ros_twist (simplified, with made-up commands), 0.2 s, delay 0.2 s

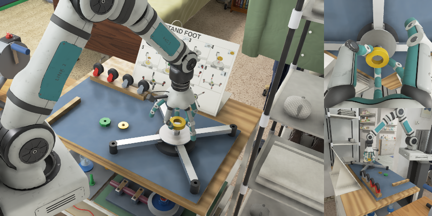R 573 43 114, 1 0 -100, 97 26 1, 50, tips 0 -31 145, 89 -29 145, 19 26 145, -21 29 146, -89 -29 145. Base. Camera -55 -645 908, 49 61 -62, 80 -60 5

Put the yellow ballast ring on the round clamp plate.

twist: {linear: {x: 0.000, y: -0.004, z: -0.024}, angular: {x: 0.00, y: 0.00, z: 0.00}}
gripper: {position: 0.035}
thumb: {thumb_x: 0.000, thumb_y: 0.000, thumb_z: 0.000}
index: {index_x: 0.000, index_y: 0.000, index_z: 0.000}
middle: {middle_x: 0.000, middle_y: 0.000, middle_z: 0.000}
ring: {ring_x: 0.000, ring_y: 0.000, ring_z: 0.000}
little: {little_x: 0.000, little_y: 0.000, little_z: 0.000}
cmd_vel: {linear: {x: 0.000, y: 0.000}, angular: {z: 0.00}}
